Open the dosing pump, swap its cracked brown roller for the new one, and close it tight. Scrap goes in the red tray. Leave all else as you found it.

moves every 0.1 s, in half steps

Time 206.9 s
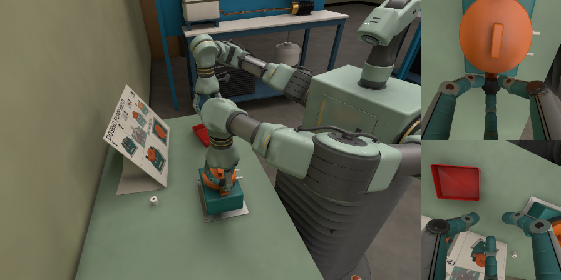C537 R492617443500600500502500400043t500470646i525515647m475515647e517581505 L502633364500600500561500580022t500520646i517491646m484491646e548568311

L503494500500340500500
L503494500500340500500e494522499
L503494500501338502500
L503494500501338502500
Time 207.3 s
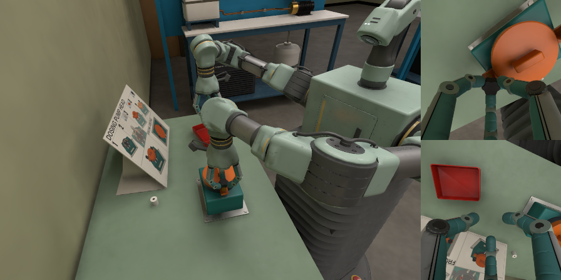C537 R492617443500600500502500400043t500470646i525515647m475515647e517581505 L502633364500600500478500598022t500519646i516491646m484490646e547570310

L503494500501340502500
L503494500500340500500
L502494499500340500500e491526504
L502494499500338500500
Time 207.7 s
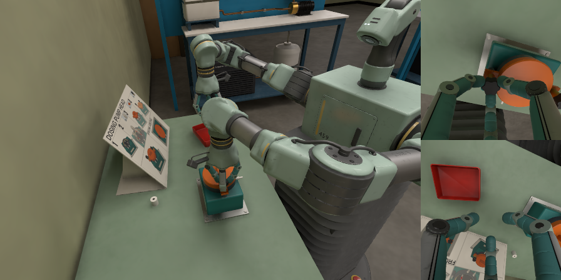C537 R492617443500600500502500400043t500470646i525515647m475515647e517581505 L502633364500600500411500546022t500519646i517491646m484490646e547574309

L502494499500338500500
L502494499500340500500
L502494499500340500500
L502494499500340500500i486509492m513510492e494532502
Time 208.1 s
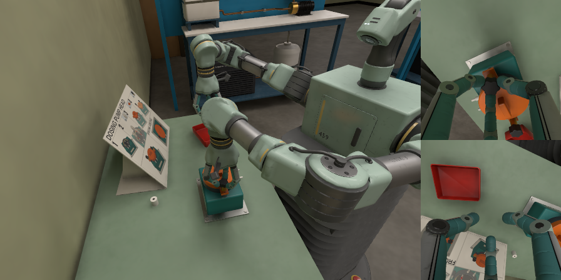C537 R492617444500600500502499400043t500470646i525515647m475515647e517581505 L502633364500600500408500462022t500519645i517490646m484490646e546578309

L502494499500338500500
L502494499500338500500
L502494499500340500500
L502494499500340500500
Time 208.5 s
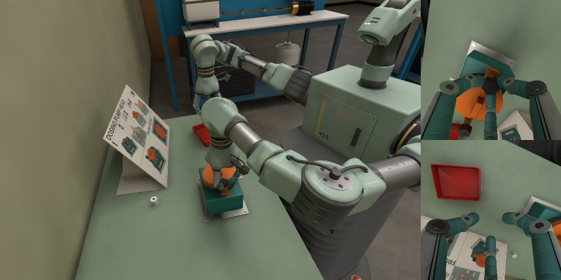C537 R492617443500600500502500400043t500470646i525515647m475515647e517581505 L502633365500600500470500405022t500519646i517491646m484490646e545583309

L503494498500340500500e493538507
L504494499500340500500
L504494499500370500500
L504494499500416500500
